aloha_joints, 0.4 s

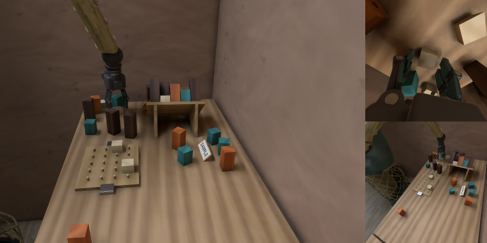R joints 124 -9 24 92 -25 -35 133, 755 71 42, 1 1 -100, -100 2 -1, 60. Torso joints 654. Base. Camera 335 -1075 591, 50 73 -47, 83 -55 3
[2.171, -0.160, 0.410, 1.603, -0.435, -0.613, 2.313, 0.54, 0.654, 0.000, 0.000, 0.000]

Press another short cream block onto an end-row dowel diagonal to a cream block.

[2.157, -0.162, 0.407, 1.601, -0.445, -0.602, 2.321, 0.43, 0.654, 0.000, 0.000, 0.000]
